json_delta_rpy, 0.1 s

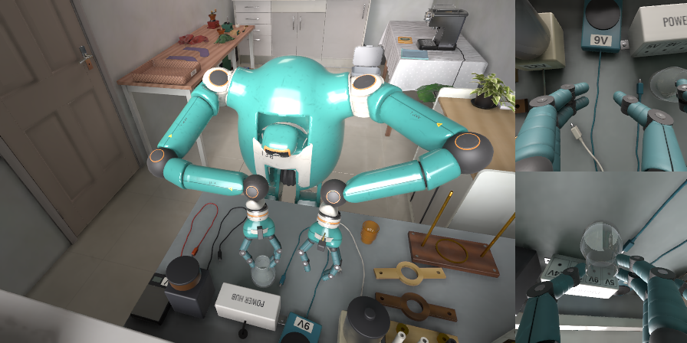R 437 2 83, 37 13 -92, -36 93 -1, 39, tips 0 -28 145, 12 28 146, -12 28 146. L 433 161 93, 43 -7 -90, -16 -99 0, 35, tips 0 26 145, 12 -25 146, -12 -25 146. Base. Camera 881 147 828, -73 -23 -65, -26 96 -5

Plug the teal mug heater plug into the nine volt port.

{"right": {"position": {"x": -3.5, "y": -3.0, "z": 3.2}, "grip": 0.19, "thumb": {"thumb_x": 0.0, "thumb_y": -1.0, "thumb_z": 0.0}}, "left": {"position": {"x": -0.4, "y": -6.0, "z": -0.1}, "rotation": {"roll": 0.0, "pitch": 1.0, "yaw": 0.0}, "grip": 0.28}}
